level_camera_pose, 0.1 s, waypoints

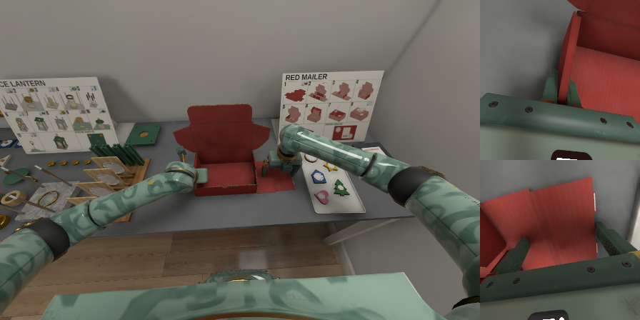R 155 556 346, -4 100 0, 100 4 4, 110. L -169 544 332, -4 83 55, 100 1 6, 9. Base. Head -3 53. Camera 571, 0 80 60, 100 0 0
R539639336496600500600504504110 L458636333496583555600501506009 B500500500 E500500

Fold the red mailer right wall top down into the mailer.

R537636336494600500600506505110 L458637333496582557600501506001 E501502
